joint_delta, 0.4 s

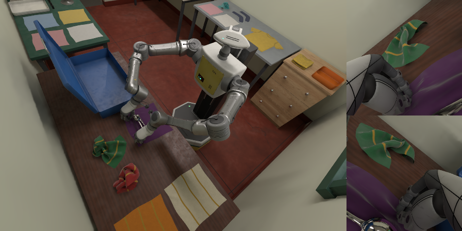R joints 77 44 -72 86 -129 66 -115, 724 -94 794, 5 0 -100, 100 0 5, 0, tips 18 47 131, 24 59 134, 6 58 134, -11 57 131. L joints 94 44 -111 102 44 -53 104, 728 89 794, 5 0 -100, -100 0 -5, 0, tips 19 -49 131, 25 -59 134, 7 -58 133, -11 -47 60. Torso joints 580. Base. Camera 905 474 1776, -40 -36 -84, -81 58 14

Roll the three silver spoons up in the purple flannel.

R508505503505510508497500t500506498i500495498m500499500r500499500 L511507504511514494493501t500495498i500504499m499502499r500501500 B500500500
